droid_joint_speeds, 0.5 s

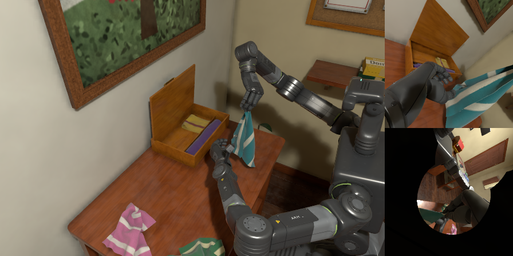R joints 112 15 -53 59 128 -110 -80, 478 -30 351, 12 33 -94, -82 57 9, 0, tips 12 44 125, 22 49 125, 4 52 128, -13 47 122, -27 49 110. L joints 110 49 -112 108 43 6 130, 528 16 174, -17 -95 -24, -98 18 1, 23, tips 15 -28 124, 21 -66 125, 4 -66 125, -12 -66 122, -28 -69 109. Torso joints 182. Camera 237 894 982, 37 -69 -62, -88 -47 0

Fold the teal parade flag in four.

[0.00, 0.00, 0.00, 0.00, 0.00, 0.00, 0.00, 1.00, 0.000, 0.000, 0.000, 0.000, 0.000, 0.000, 0.000, 0.000, 0.000, 0.000, 0.000, 0.000, 0.000, 0.000, 0.000, -0.19, -0.06, 0.21, 0.01, 0.01, -0.15, -0.08, 0.76, 0.000, 0.000, 0.000, 0.000, 0.000, 0.000, 0.000, 0.002, 0.000, 0.000, 0.000, 0.000, 0.000, 0.000, 0.000, 0.000]
